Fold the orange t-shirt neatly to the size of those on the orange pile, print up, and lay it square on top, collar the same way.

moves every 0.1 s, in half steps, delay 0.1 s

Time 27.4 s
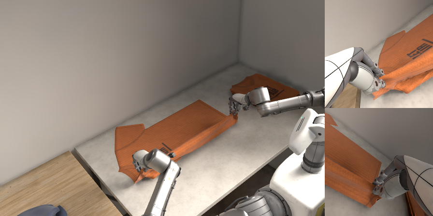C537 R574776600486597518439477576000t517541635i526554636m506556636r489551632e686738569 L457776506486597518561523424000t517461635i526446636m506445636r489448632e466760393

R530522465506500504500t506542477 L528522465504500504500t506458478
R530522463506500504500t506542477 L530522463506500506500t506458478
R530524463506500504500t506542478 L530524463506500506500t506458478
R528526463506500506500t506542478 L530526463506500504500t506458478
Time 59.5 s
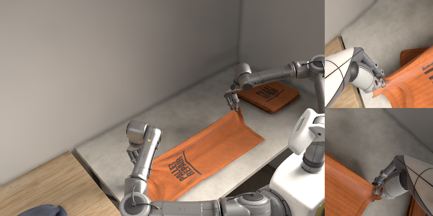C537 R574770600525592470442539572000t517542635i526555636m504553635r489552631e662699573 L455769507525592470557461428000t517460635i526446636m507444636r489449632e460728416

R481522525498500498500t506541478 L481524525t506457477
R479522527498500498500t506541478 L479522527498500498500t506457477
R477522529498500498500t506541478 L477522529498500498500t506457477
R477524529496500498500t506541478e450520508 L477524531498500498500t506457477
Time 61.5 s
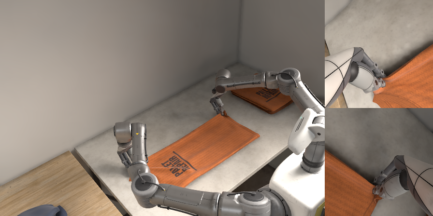C537 R559789619531587461446550568000t517542635i526555636m504553635r489552631e633714576 L440789526531587461554450432000t517460635i526446636m507444636r489449632e467737444

Rt506541478 Lt506457477
Rt506541478 Lt506457477
Rt506541478 Lt506457477
Rt506541478 Lt506457477
Rt506541478 Lt506457477
Rt506541478 Lt506457477
Rt506541478 Lt506457477
Rt503530485i495484492m501496496r500506501 Lt504468485i495515493m499507495r500493501
Rt499502497i499507500m502516501r499523502 Lt499497497i499492500m500487500r499481502
Rt496475500i501526500m502530501r500533501 L500498500t496524500i500471501m500471500r500466500
Rt495467501i500529500m502533501r500525500 Lt495530500i499471500m500474500r500473499
Rt495469500i499523498r501511498 Lt495529500i499473498m500483499
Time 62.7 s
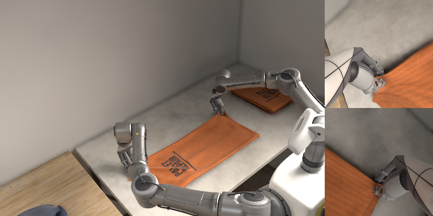C537 R559789619531587461446550568025t516532634i525571637m506575636r488578633e633714576 L440789526531587461554450432026t515469634i526429637m507425636r488423633e467737444

R500498498t498487499i499513498m500509499r500508498 Lt498512499i498487498m500491499r500492499
Rt500498499r500506499 Lt500502499i499494499
Rt500501500i501504500m500502500 L502498498t500499500m500497500
Ri501503501m500502500 Li500498501
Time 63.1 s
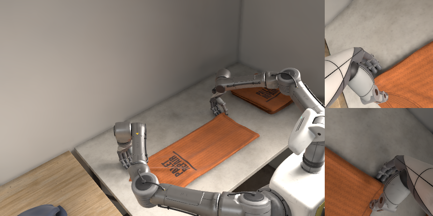C537 R559789619531587461446550568060t512512634i524587635m506588635r489588631e633714576 L440789526531587461554450432060t512488634i525412635m507411635r489411632e467737444

Li500497501
Ri501504501
R500502498 L502500500
R498500498
Ri501505500 L502498502
R498498498m500500501 L504498502502500500500
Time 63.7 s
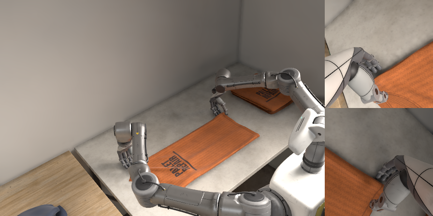C537 R559789619531587461446550568060t512512634i525587636m507590635r489589631e632714576 L440789527531587461554450432059t512487634i524412636m507411635r489411632e467737445

R498498498502500502500i501506500m500499500 L504496502502500502500i501496500
R498496498m500499500 L502496500502500502500i501497500
R500494500504500502500 L500494502504500502500
R498492502504500504500 L498492502506500504500i500500499
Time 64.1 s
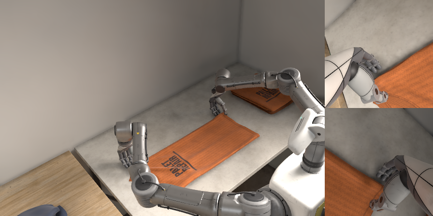C537 R558789619530588462445548568062t512512634i525591636m507589635r489589631e633714576 L441788527530588462555452432061t512487634i525409636m507411635r489411632e467737444

R498490502506500506500i500501500 L498488502506500506500i500502500
R498484502510500506500i499497500 L500484502508500506500
R498480502512500509500 L500480504512500509500i500502500
R498472504512500511500i499497500 L498474502514500511500
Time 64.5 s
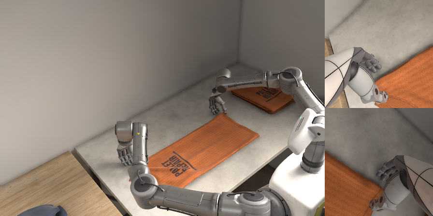C537 R557787620527591467443542571062t512512634i525591636m507589635r489589631e636712576 L440786529526591467557458429060t512487634i525410636m507411635r489411632e466737441

R496466502514500511500e518480499 L498468502514500511500e491490482
R496460500515500513500i500499500 L502460504516500511500e493488480
R494456498517500515500 L504454504517500513500e493492476
R496452496519500515500 L508452504519500515500e491490476
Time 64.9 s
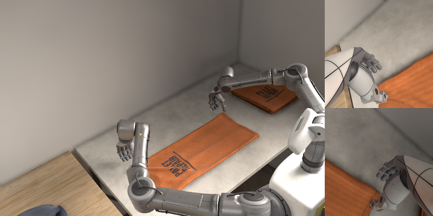C537 R556780621519596477440530574061t512512634i525589636m507589635r489589631e643707576 L439779530518596477560471425060t512487634i525411635m507411635r489411632e464734435

R494452492519500515500 L510452506519500515500e493490478
R495456488515500513500 L512454505515500513500e497496482
R495458488512500511500 L514460503514500509500e496494490
R497470488508500508500 L512470501510500506500e498498490
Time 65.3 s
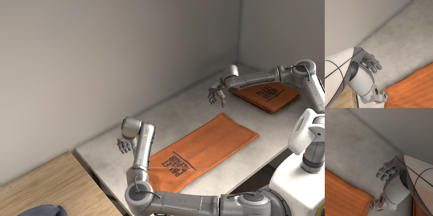C537 R554770620509599490438514577061t512512634i525589636m507589635r489589631e650703575 L440770532508599489562487423060t512487634i525411635m507411635r489411632e462732429

R496478490506500504500 L510478500506500504500
R498486494 L506486500
hold
hold
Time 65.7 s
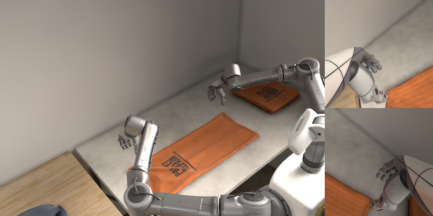C537 R553766619506600493438509578061t512512634i525589636m507589635r489589631e651702574 L442766533506600493562491422060t512487634i525411635m507411635r489411632e462732428

R502498498500500502500
R502498498
hold
hold
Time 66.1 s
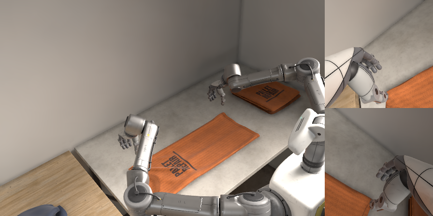C537 R553766619506600493438509578061t512512634i525589636m507589635r489589631e651702574 L442766533506600493562491422060t512487634i525411635m507411635r489411632e462732428

B499497505
B497490515
B494482528
B491474540
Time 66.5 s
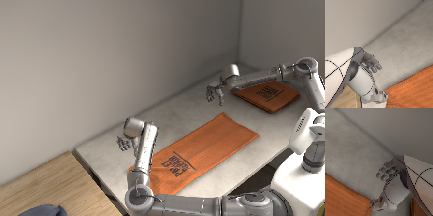C537 R548767617506600493434509575061t512512634i525589636m507589635r489589631e649702577 L441767526506600493565491425060t512487634i525411635m507411635r489411632e466732423

B489467551
B488460561
B487455569
B486452574
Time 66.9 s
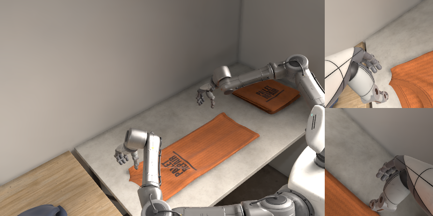C537 R532766609507600495423509563061t512512634i525589636m507589635r489589631e638702587 L442766501507600494577491437060t512487634i525411635m507411635r489411632e484732404

B485449578
B485448579
B485448578
B486451575
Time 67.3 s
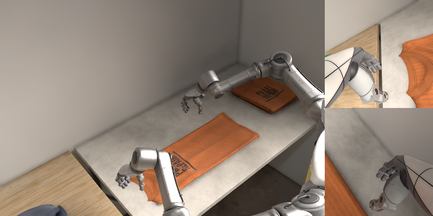C537 R514766595508600496410509543061t512512634i525589636m507589635r489589631e622702597 L451766469508600496590491457060t512487634i525411635m507411635r489411632e514732384

B487455570
B488460563
B489465553
B491472543
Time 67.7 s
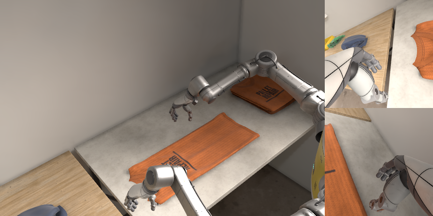C537 R501767580509600498404509526061t512512634i525589636m507589635r489589631e606702603 L462766445509600498596491474060t512487634i525411635m507411635r489411632e540732373

B493480531
B496489518
hold
hold
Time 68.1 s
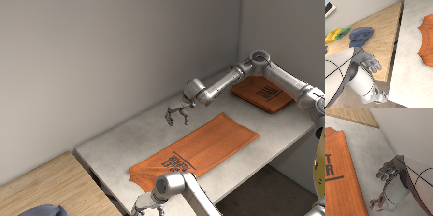C537 R498767575509600498402509520061t512512634i525589636m507589635r489589631e601702604 L467766438509600498598491480060t512487634i525411635m507411635r489411632e549732370

hold
hold
hold
hold
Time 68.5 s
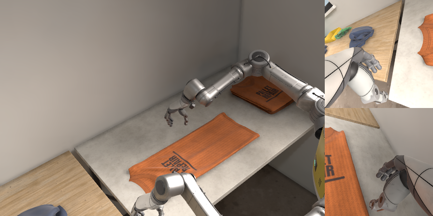C537 R498767575509600498402509520061t512512634i525589636m507589635r489589631e602702604 L467766438509600498598491480060t512487634i525411635m507411635r489411632e549732370

hold
hold
R502498498500496500500 L513498513500496500500
R504498498500492502500 L523498527500492502500
R504498498500490502500 L530498537500490502500
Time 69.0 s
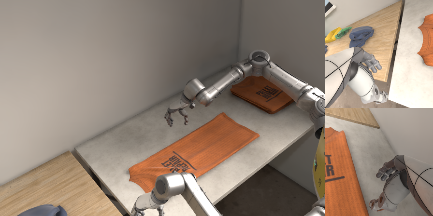C537 R497766575509600499402509518061t512512634i525589636m507589635r489589631e602702604 L468766439509600499598491482060t512487634i525411635m507411635r489411632e549732371

R504500498500488502500 L534500544500488502500
R504502496500486502500 L538500548500486502500
R504502494500486502500 L540502550498486502500
R504502496498486502500 L542502554498486500500
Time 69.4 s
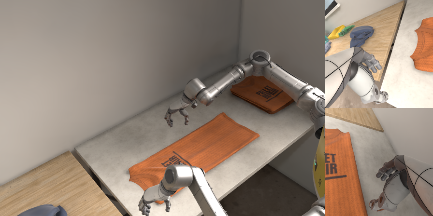C537 R498767574507600499401507509061t512512634i525589636m507589635r489589631e603703605 L475766449507600499599493491060t512487634i525411635m507411635r489411632e547734375

R504502496498484502500 L546502556500484500500
R504502496500484502500 L547502560500484502500
R504502494500482502500 L549504560500484502500e482502547
R504504494500482502500 L551506564500482502500e482502553
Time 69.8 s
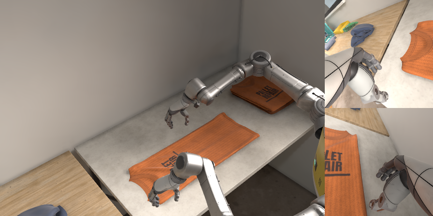C537 R498768573506600500400506497061t512512634i525589636m507589635r489589631e604704606 L484767461506600500600494503060t512487634i525411635m507411635r489411632e544735383

R504506494500482502500 L551506566500482502500e481512563
R504506494498482504500 L551506568498482502500e483516567
R504506494498480504500 L553506568498482502500e483494569
R504506494500480502500 L555506568500480502500e485472565
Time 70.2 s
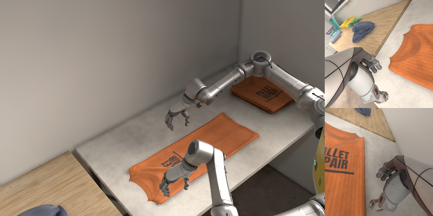C537 R499770572504600500401504484061t512512634i525589636m507589635r489589631e605705607 L495769475504600500599496516060t512487634i525411635m507411635r489411632e540736396

R504508494500480502500 L555508568500480502500e487458568
R504510492500480502500e494506496 L553510566500482500500e489450574
R504512492498482502500e494516498 L553512566498482500500e493448578
R502510492498482502500 L553510566500480502500e497452580
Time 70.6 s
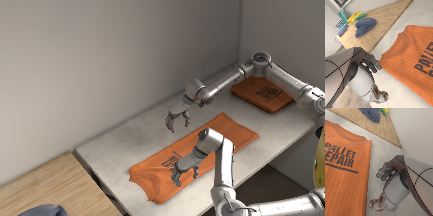C537 R499772571503600500405503469061t512512634i525589636m507589635r489589631e605707607 L506772490503600500595497530060t512487634i525411635m507411635r489411632e538726411

R504510494500482502500 L551508566500480502500e502450586
R504510494500482504500 L551512562500482502500e508448586
R504514494500482504500 L549514560500484502500e512452583
R502512494500482502500 L548512558500484502500e518452587
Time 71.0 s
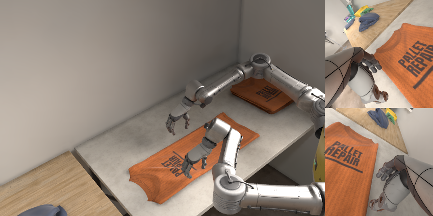C537 R499775571501600500410501457061t512512634i525589636m507589635r489589631e605710608 L516775504501600499590500543060t512487634i525411635m507411635r489411632e539715428

R504514492500484502500 L546514556500484502500e522456585
R504518492500486502500 L544518552500484500500e528456585
R504516494500486502500 L540516550500486500500e532458583
R502516494500486502500 L536516546500486502500e533472577
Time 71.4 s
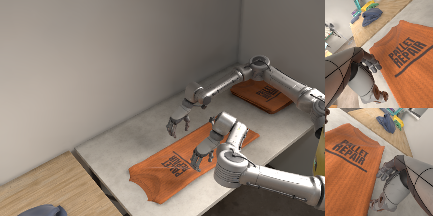C537 R500778570499600499416499446061t512512634i525589636m507589635r489589631e604713608 L525778516500600499584501554060t512487634i525411635m507411635r489411632e545705446

R504520494500488502500 L534518542500488502500e525500563
R502520494500490500500 L531520535500490502500e520516553
R502518494500490500500 L527520529502492500500
R502510496 L517512517502494500500
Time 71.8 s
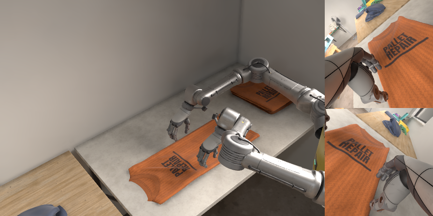C537 R500783569499600499421499439061t512512634i525589636m507589635r489589631e603716608 L532783525499600498579502561060t512487634i525411635m507411635r489411632e549706458

hold
hold
hold
hold
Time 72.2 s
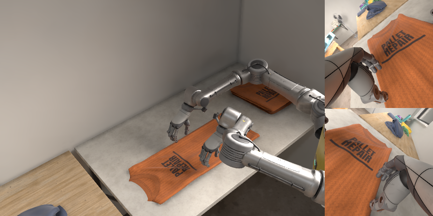C537 R500784569499600499422498438061t512512634i525589636m507589635r489589631e603716608 L533784527499600499578502562060t512487634i525411635m507411635r489411632e550706459

R502498498
R502498496
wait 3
R502504494 L500504496
R502512492 L500512496
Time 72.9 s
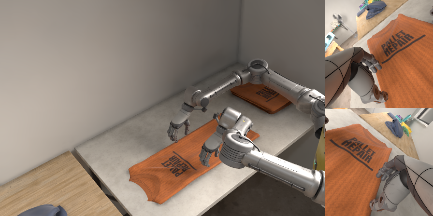C537 R500784569499600499422498438061t512512634i525589636m507589635r489589631e603717608 L533784527499600499578502562060t512487634i525411635m507411635r489411632e550707459

R502520492 L500520496
R502522496 L500522498
R504522498 L502522498
R504520498 L502520498
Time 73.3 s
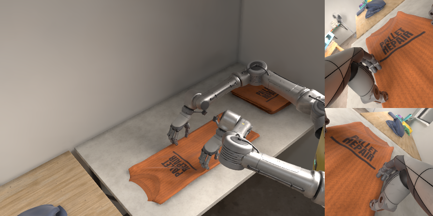C537 R500789568499600499422499438061t512512634i525589636m507589635r489589631e602719608 L533789527499600499578501562060t512487634i525411635m507411635r489411632e549710459

R502516496 L502516498
R500512496 L502512498
R500508498 L502508498
R502506498 L500506498
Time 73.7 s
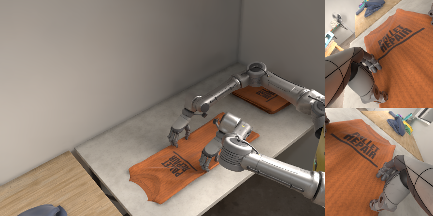C537 R500792568499600499422498438060t512512634i525589636m507589635r489589631e602721608 L533792527499600499578502562060t512487634i525411635m507411635r489411632e549712460

Rt500501500
hold
R502502498500500498500
hold
Rm500501501
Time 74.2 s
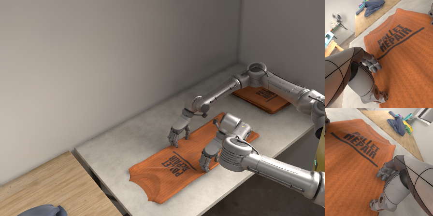C537 R500792568499600499422499438060t512513634i525589636m507589635r489589631e601721607 L533792527499600499578502562060t512488634i525411635m507411635r489411632e549712460

Rt500502501i500498500m500499501r500498500 Lt500498500i500502500m500502500r500502500
Rt501505500i500495500m500495500r500495500 Lt501495500i500505500m500505500r500505500
L502502498
R502504498i500495500m500495500r500495500 Lt501495500i500505500m500505500r500505500
Rt501504500i500495500m500495500r500495500 Lt501496500i500505500m500505500r500505500
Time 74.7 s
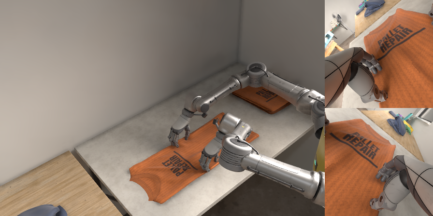C537 R500792568499600499422499438053t513516634i525584636m507584635r489584631e601721607 L533792527499600499578502562052t513484634i525416635m507416635r489416632e549712460

Rt501504500i500495500r500495500 Lt501496500m500505500r500505500
Ri500495500m500495500r500495500 Lt501496500i500505500m500505500r500506500
Rt501504500i500495500m500495500r500495500 Lt501496500i500504500m500505500r500506500
Rt501504500i500494500r500495500 Lt501496500i500504500m500505500r500506500
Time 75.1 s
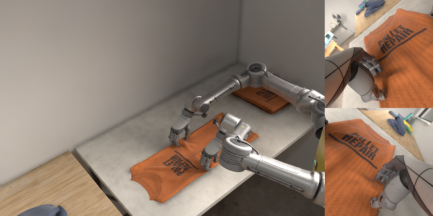C537 R500792568499600499422499438045t513518634i525579636m507579635r489578631e601721607 L533792527499600499578502562044t513481634i525421635m507422635r489423632e549712460

Rt501505500i500494500m500496500r500495500 Lt501495500i500504500m500505500r500506500
Rt501505500i500494499m500496500r500495500 Li500504500m500505500r500506500
Rt501505500i500494499m500496500r500495500 Lt501495500i500504500m500505500r500506500
Rt501505500i500494500m500496501r500495500 Lt501495500i500504500m500505500r500506500
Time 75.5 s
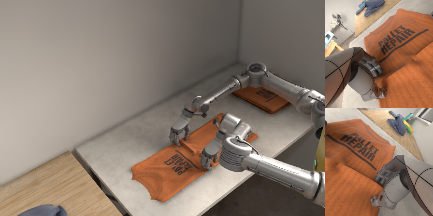C537 R500792568499600499422499438035t514522634i525572635m507574635r489571631e601721607 L533792527499600499578502562035t514478634i525426635m507427635r489430632e549712460

Rt501505500m500496500r500495500 Lt501495500i500504500m500505500r500506500
Rt501505500i500496500m500496500r500495500 Lt501495500i500504500m500505500r500506500
Rt501505500i500494500m500495500r500495500 L500504496t501495500i500504500m500505500r500506500
Rt501506500i500494500r500495500 L500504496500500498500t501495500i500504500m500505500r500506500
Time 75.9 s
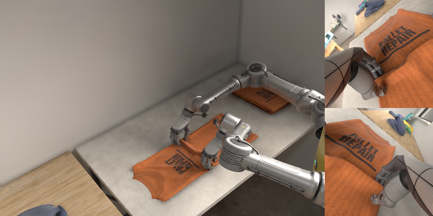C537 R500792568499600499422499438027t514526634i525568636m507569635r489565631e601721607 L533792527499600499578502562026t515474634i525431635m507433635r489438632e549712460

Rt501506500i500494500m500496500r500495500 Lt501494500i500504500m500505500r500506500
Rt501506500i500494499m500496500r500495500 Lt501494500i500505500m500505500r500506499
Rt501506500i500493500m500496501r500495500 Lt501493500i500505500m500505500r500506499
Rt501506500i500494500m500496501r500495500 Lt501493500i500505500m500506500r500505500
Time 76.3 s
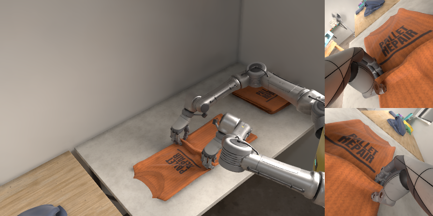C537 R500792568499600499422499438016t515531635i525561636m507563635r489559632e601721607 L533792527499600499578501562018t515470635i525435636m507438636r489445631e549712459

Rt501507500i500494500m500496501r500495500 L502504498t501492500i500506500m500506500
Rt501507500i500493499m500495500r500494500 Lt501497499i499506500m500506499
Ri500493498m500494499 Li499506500m500507499
Rt501504499m500494499 Li500507499m500507499
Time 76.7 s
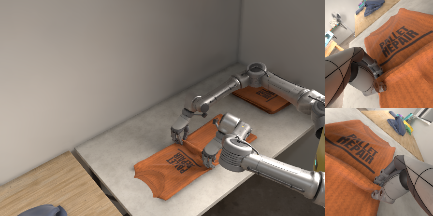C537 R500792568499600499422499438009t515532636i526556636m507558636r489554632e601721607 L533792527499600499578501562011t515469635i525440636m507442636r489448632e549712459

Ri499497499m500494499 Li500508499m499507499
Ri499499500m500494500 Lt501495500m499502499
Rt502513497i498496498m499498499 Lt502479495i497509497m499506497
Rt504529490i496487494m499494496 Lt504464487i495516492m499510494
